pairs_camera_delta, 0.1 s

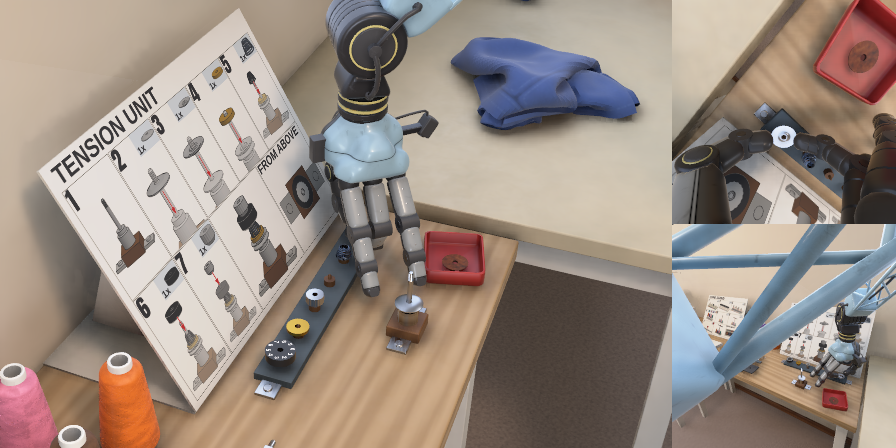R 28 9 1294, -2 81 58, 37 55 -75, 24, tips 0 -25 158, 30 116 164, 0 22 160, -30 115 165. Camera 778, 2 -82 -58

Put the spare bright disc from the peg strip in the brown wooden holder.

position x=+0 y=-2 z=-2 grip=-15 thumb thumb_x=+0 thumb_y=+2 thumb_z=-1 index index_x=+0 index_y=-5 index_z=+3 middle middle_x=+0 middle_y=-2 middle_z=-1 ring ring_x=+0 ring_y=+2 ring_z=-2
